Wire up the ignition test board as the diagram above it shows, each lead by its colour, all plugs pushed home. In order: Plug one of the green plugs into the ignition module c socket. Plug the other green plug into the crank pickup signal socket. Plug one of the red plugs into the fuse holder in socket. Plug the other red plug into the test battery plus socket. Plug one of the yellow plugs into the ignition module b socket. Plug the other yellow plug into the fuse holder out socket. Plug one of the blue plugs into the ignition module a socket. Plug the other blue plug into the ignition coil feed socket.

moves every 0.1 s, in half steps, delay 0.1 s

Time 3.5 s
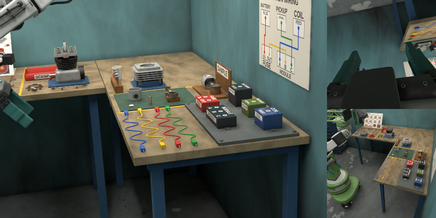C517 R405603577565575514480499598094e433515591

hold
B503501500
B510503500
B520506500
B528509500
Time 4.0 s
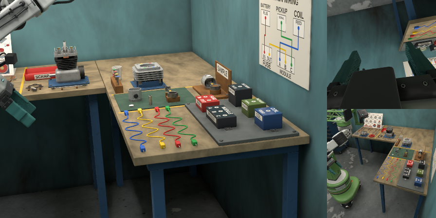C517 R407603579565575514480499598094e435515592

B533511500
B534511500
B532510500
B528509500
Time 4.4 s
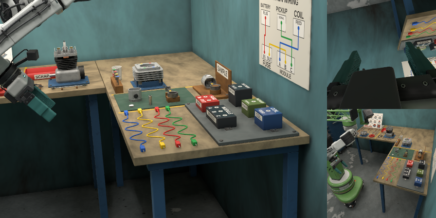C517 R419603588565575514480499598094e446515601

B521507500
B511504500
hold
hold
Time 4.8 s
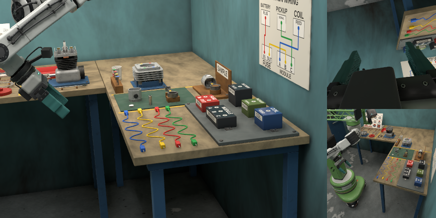C517 R426603593565575514480500598094e454515607

hold
R503500502500500500460
R523500508500504500460
R551500514500510500460
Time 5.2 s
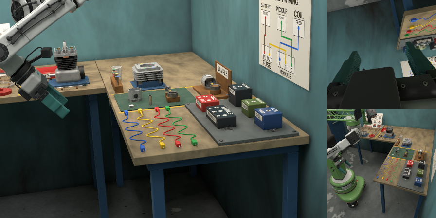C517 R426603593565575514480499598094e454515607

R579498522500516500460e544470564
R596498529500520500460e561476590
R606498535500522500460e575492613
R608500536500524500467e579506629
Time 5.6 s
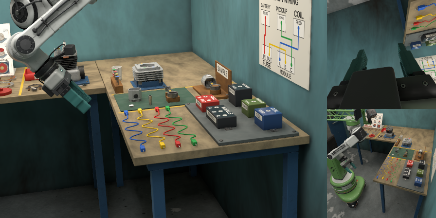C517 R443603598566575506492499600061e463511620

R605500539500524500500e572508644
R604500546500524500500e564518663
R602498552498524499500e546516672
R597498556498524499500e527512679
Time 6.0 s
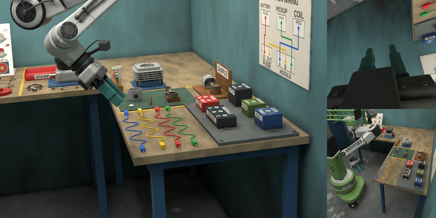C517 R466603606565575494509499600032e479513650

R594498561498526499500e506512687
R589500569500526500500e485510690
R581500578500526500500e463512690
R573498583500526500500e442502679
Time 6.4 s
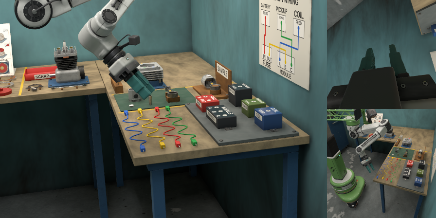C517 R485604620563575482528500596032e481516688

R564498593498526499500e421502670
R553500599498526499500e406506656
R538500600500526500500e399500635
R527498594500522500500e401490605
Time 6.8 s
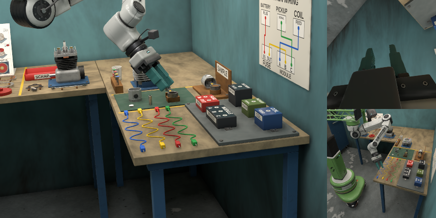C517 R498603639559575470545500589032e466516724

R518498576498516499500e420494577
R511498553498512499500e444504547
R505500525e471506527
R502500508e490504508
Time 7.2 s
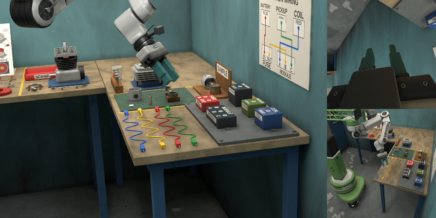C517 R501603653556575463555500584032e449516742

hold
hold
R505512503500508500500
R510528507500518500500
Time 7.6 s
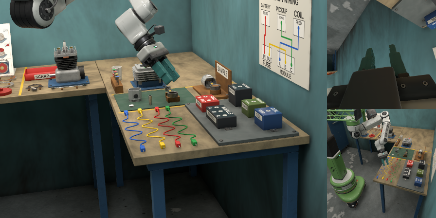C517 R501603654555575463555500583032e447516743

R515544510500526500500
R517552511500532500500
R520558513500536500500
R521560516500538500500
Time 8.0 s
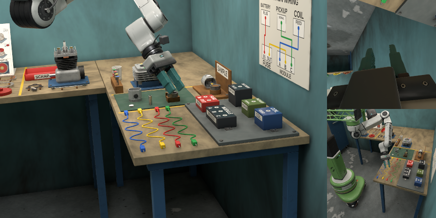C517 R505613656547575453571500570032e450514740

R521560516500538500500
R522558517500538500500
R521558516500536500500e551518447
R518558516500536500500e541542469
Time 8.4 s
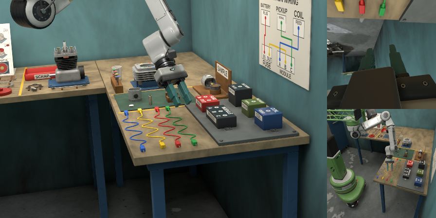C517 R510626659532574441588500548032e462509724

R515558517500536500500e532550483
R516554515500532500500e525552490
R512542510502524501500e518544495
R509526508501516498500
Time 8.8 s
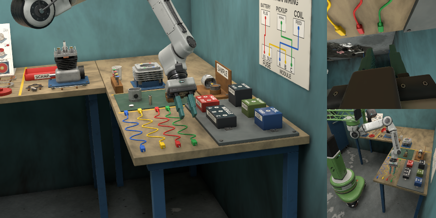C517 R513638663517574435597500525032e470518720

R505512503501508498500
hold
hold
R498498499500500500500
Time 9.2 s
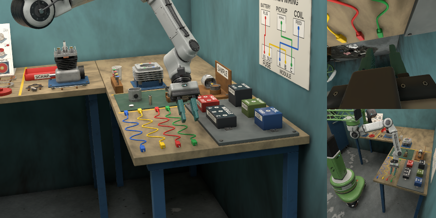C517 R514640663514575435598500520032e471522719

R499502497
R501514487
R505530474e508532498
R507542467e511552502
R507546467e512552496
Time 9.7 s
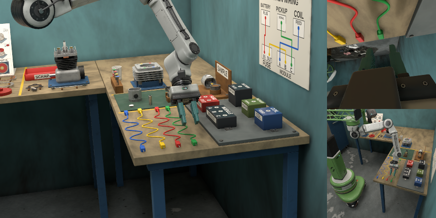C517 R514643661513575435598500520032e472526719

R506540473500500500500
R503532481
R502526489
R501522491
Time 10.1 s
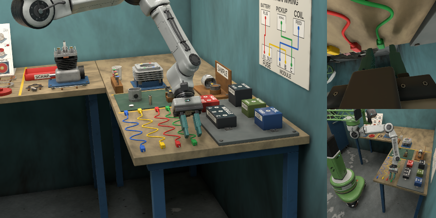C517 R516652655513574435598500520032e475535717

R500514496
hold
hold
R499498502500500500468
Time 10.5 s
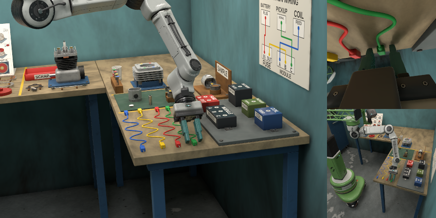C517 R516655654513574435598500520032e475538716

hold
hold
hold
hold
hold
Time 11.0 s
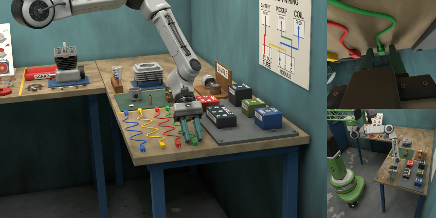C517 R516655654513574435598500520027e475538717

hold
hold
hold
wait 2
Re493508515
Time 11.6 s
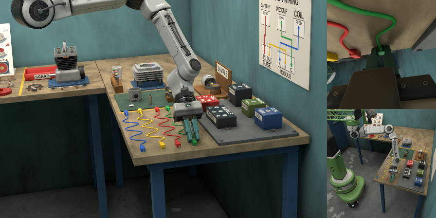C517 R516655654513574435598500520013e475538717

Re489510521
Re488512523
Re487514525
hold
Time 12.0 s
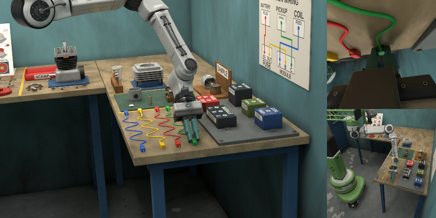C517 R516655654513574435598500520013e473539720

Re488510518
Re489514521
Re485516524
hold
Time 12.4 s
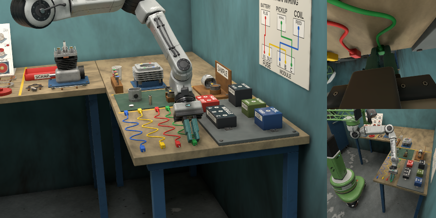C517 R516655654513574435598500520013e471542724

hold
hold
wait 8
R499500497
hold
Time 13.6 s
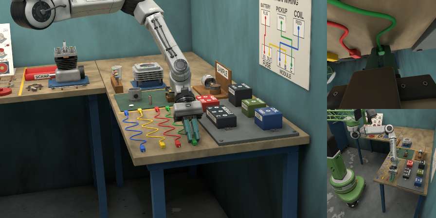C517 R516655654513574435598500520013e470543726

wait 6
R500500500
hold
R501488503504504498500e478510531
R503466507508508495500e443530570
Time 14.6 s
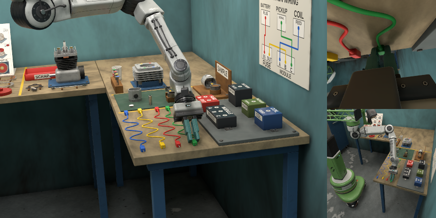C517 R516655654513575435598500520013e470543726

R507442512515512491500e422548588
R512422518522516484500e399592594
R520410525530518479500e385646578
R524422532534518477500e390700534
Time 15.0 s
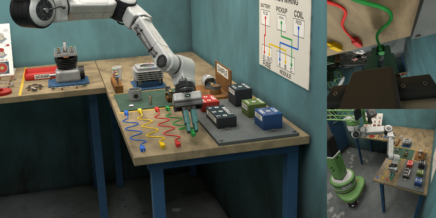C517 R515645655510580441599494509013e458551738

R523444534532518480500e434666488
R514470526530520483500
R510484521530522483500
R511494519529522485500
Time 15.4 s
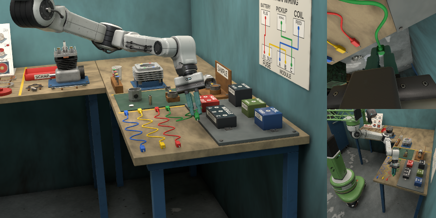C517 R520635662515590459598480492013e444579741

R511498519529522485500
R510500521529522485500
R510498521527520484500
R511498519527520484500
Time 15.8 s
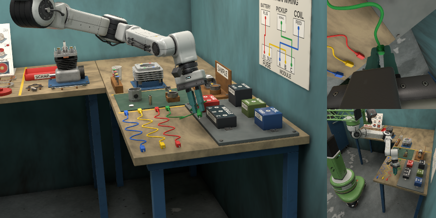C517 R522634666520595475592473472013e449572741

R513496520529520485500
R513496520529520485500
R513498520527520484500
R512496522527522484500
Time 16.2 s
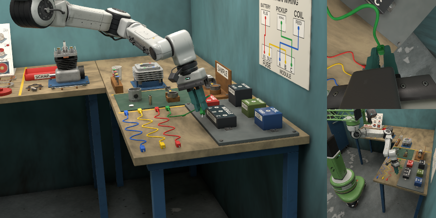C517 R525634670529595490583470454013e452566741

R512496522529520485500
R513494520529520485500
R514494519529520485500
R513494520527520484500
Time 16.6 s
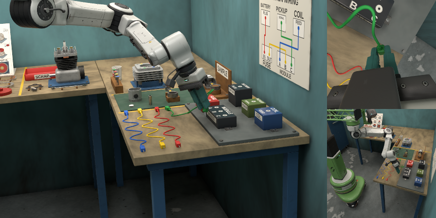C517 R528633675539592505572473436013e455562740

R513496520527520484500
R514494519529522485500
R514494519529520485500
R514492519527520484500
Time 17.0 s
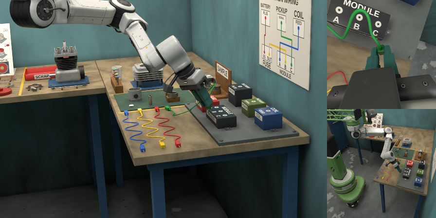C517 R531632679551585516558480421013e457558739

R518494521527520484500
R526498519526520486500
R535504520525518487500
R542508520522516488500
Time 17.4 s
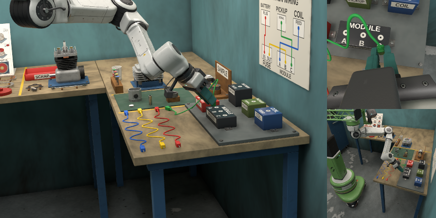C517 R535631683562575523544491411013e458556738

R543508518518514490500
R540508516513510491500
R528506511509506494500
hold
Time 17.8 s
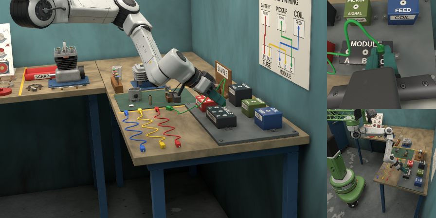C517 R544633687569568526536499407013e461556735

hold
hold
hold
hold
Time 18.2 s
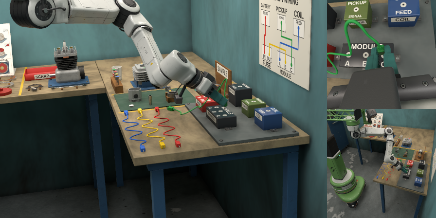C517 R545633687570567526535500406013e461557735

hold
hold
hold
hold
R500514500
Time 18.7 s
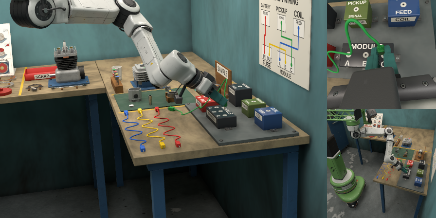C517 R545633687570567526535500406013e461557735

R500528500e509502489
R501528498e518486483
R501518498e517480485
R500516500499500502500e512488489
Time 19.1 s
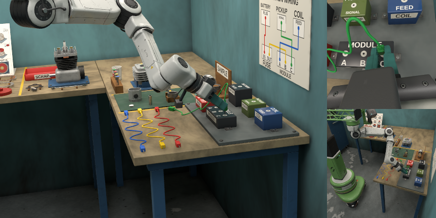C517 R545638687570567526535500406013e463556733

R497518501e503504495
R499520502e502506497
Re502506497
hold
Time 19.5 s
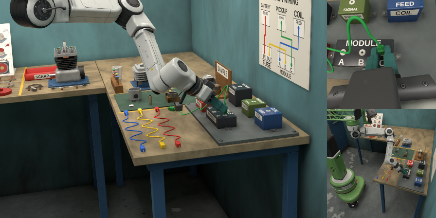C517 R545640687570567526535500406013e464555731

hold
R500516500500500504500
R500526500498500506500
R497534501497500508500
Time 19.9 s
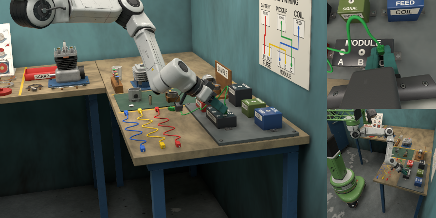C517 R545640687569567526536500407013e465555731

R497538501496502509500
R497536501
R497534501
R497524501498500506500
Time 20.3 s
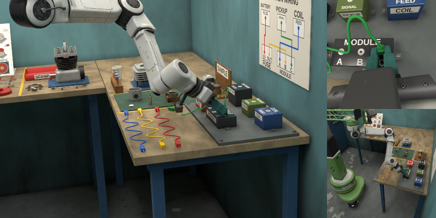C517 R545641687569567526535500406013e465556731

R497514501498500503500
R500506500499500502500e506488494
R500498500500500500500e516468486
R500496500e516470486
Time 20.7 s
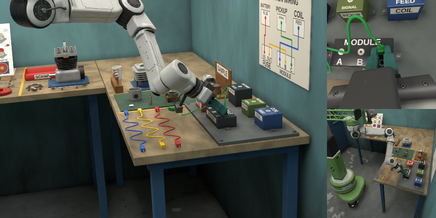C517 R545641687570567526535500406013e465555731

Re505488496
hold
hold
R500498500
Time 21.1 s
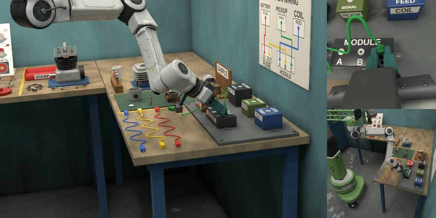C517 R545641687569567526535500406013e467552729

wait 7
R500498500500500500518
hold
hold
hold
hold
hold
R498502499
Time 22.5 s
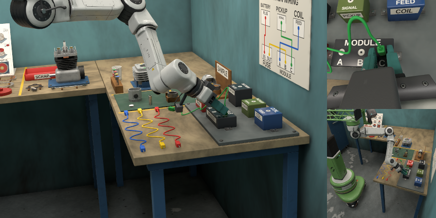C517 R545641687569567526535500406028e467552729

hold
hold
R494486498
R484464495
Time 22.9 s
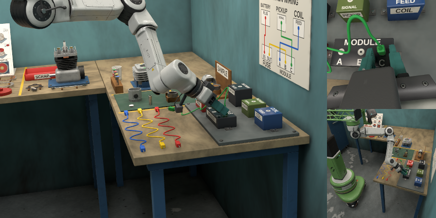C517 R545641687569567526535500406031e467552729

R473436490
R464418486
R460408484
R460410484
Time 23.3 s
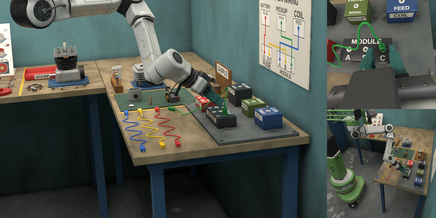C517 R540630685570567526535500406031e465543732

R467424488
R477446492
R486468496
hold
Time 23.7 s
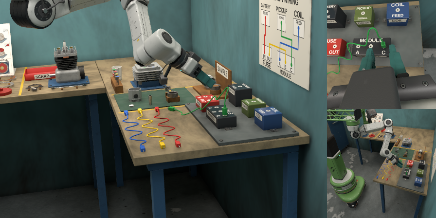C517 R533614682569567526535500406031e462530734

hold
hold
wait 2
R498502499
R496506500498498503500
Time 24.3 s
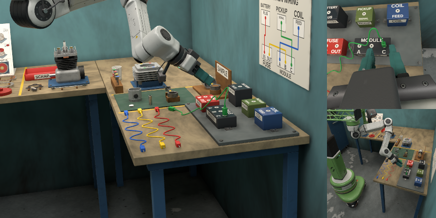C517 R532612682569567526535500406031e462529734

R494512498494496506500e501496498
R491516499492496509500
R489522498490494512500
R487526499489492514500e500502500
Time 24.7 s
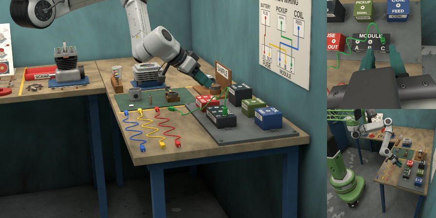C517 R530615682565572525538498407031e462529734

R482530495485492516500
R478532493483490520500e499500502
R475534491480488520500
R473536487479486522500e500500500
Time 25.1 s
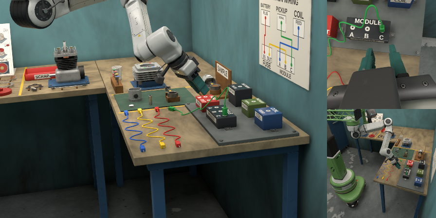C517 R527622681554582520545493411031e461530734

R469538485475484524500e499498502
R466534478472482525500e498498503
R462532473469480525500e497502505
R461530468465478528500e496502502
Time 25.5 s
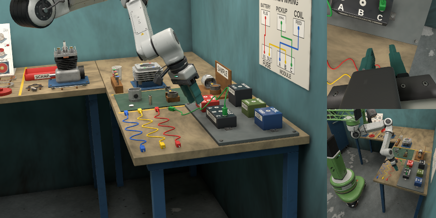C517 R520630677537592509557485419031e461530735

R462526463464476529500e498500503
R462520459463472528500e498504503
R465512451458470528500e499502502
R466508445455468528500e494502506
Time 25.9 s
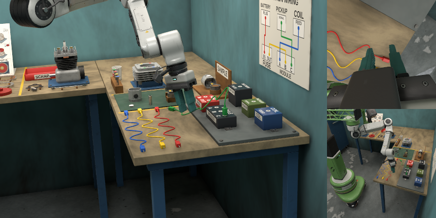C517 R512635669518598489574479437031e461531735

R474496440455464528500e494502506
R480488439454460527500e498508503
R489478436452458526500e497502505
R498472437451456528500e498504503
